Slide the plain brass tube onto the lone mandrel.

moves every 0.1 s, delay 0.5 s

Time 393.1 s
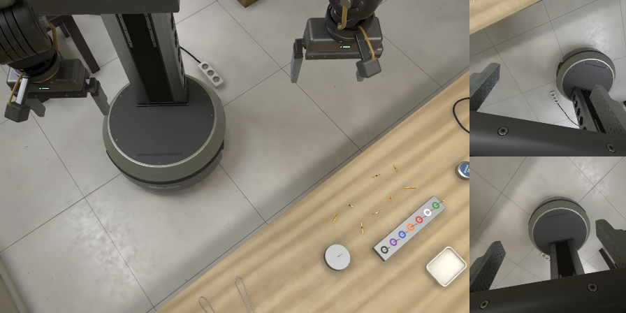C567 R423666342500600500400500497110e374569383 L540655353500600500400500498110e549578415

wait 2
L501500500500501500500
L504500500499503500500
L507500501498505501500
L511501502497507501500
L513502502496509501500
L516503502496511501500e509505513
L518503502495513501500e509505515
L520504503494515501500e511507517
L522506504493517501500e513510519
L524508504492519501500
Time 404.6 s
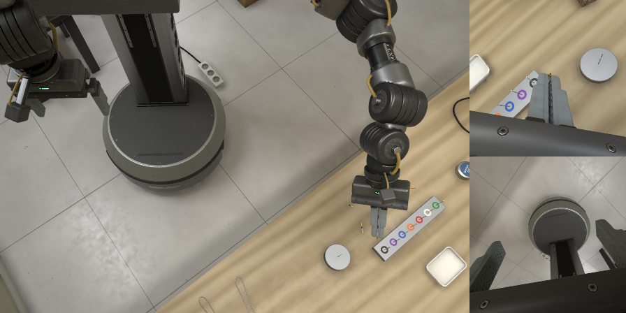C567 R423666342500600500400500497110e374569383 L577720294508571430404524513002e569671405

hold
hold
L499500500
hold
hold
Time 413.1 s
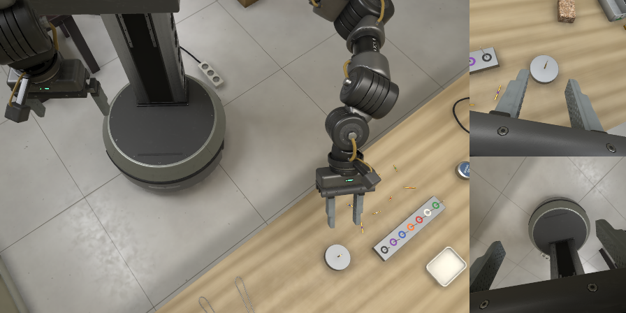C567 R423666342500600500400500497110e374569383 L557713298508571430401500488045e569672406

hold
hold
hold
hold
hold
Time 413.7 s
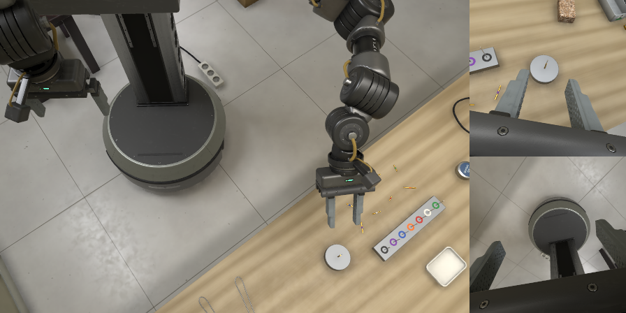C567 R423666342500600500400500497110e374569383 L557713298508571430401500488045e569672406

done
